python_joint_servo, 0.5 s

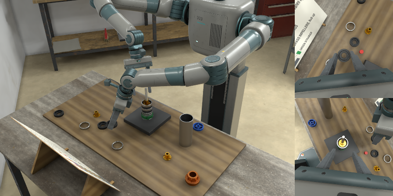R joints 110 41 -117 126 -99 50 33, 547 -107 1057, 23 32 -92, 82 -58 0, 67. L joints 88 5 -99 67 -92 58 8, 751 -115 992, 23 -32 -92, -82 -58 -1, 51. Torso joints 786. Base. Camera 1461 748 1913, -60 -54 -58, -65 76 -4
right.servo_j([1.929, 0.712, -2.045, 2.198, -1.720, 0.872, 0.568])
right.gripper.move(0.067)
left.servo_j([1.544, 0.090, -1.729, 1.170, -1.600, 1.011, 0.147])
left.gripper.move(0.051)
torso.move(0.786)
base.move(0.000, 0.000, 0.000)

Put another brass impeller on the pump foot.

right.servo_j([1.876, 0.854, -2.099, 1.960, -1.532, 0.823, 0.084])
right.gripper.move(0.057)
left.servo_j([1.723, 0.250, -1.701, 1.607, -1.594, 1.106, 0.430])
left.gripper.move(0.041)
